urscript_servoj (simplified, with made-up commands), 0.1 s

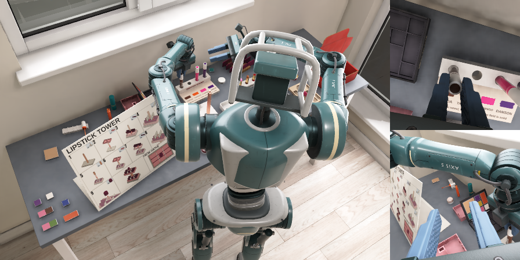R joints 90 20 -99 72 -13 43 -85, 527 101 345, -9 95 -29, 100 10 0, 38. L joints 79 18 -94 40 -98 73 -124, 647 228 122, 12 8 -99, 53 -85 -1, 16. Torso joints 481. Base. Camera -630 232 1366, 60 -4 -80, -3 -100 2
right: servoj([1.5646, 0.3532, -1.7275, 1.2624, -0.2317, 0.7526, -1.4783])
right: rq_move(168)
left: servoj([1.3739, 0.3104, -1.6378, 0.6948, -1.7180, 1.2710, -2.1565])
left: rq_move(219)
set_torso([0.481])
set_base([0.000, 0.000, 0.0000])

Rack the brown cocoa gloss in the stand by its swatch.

left: rq_move(188)
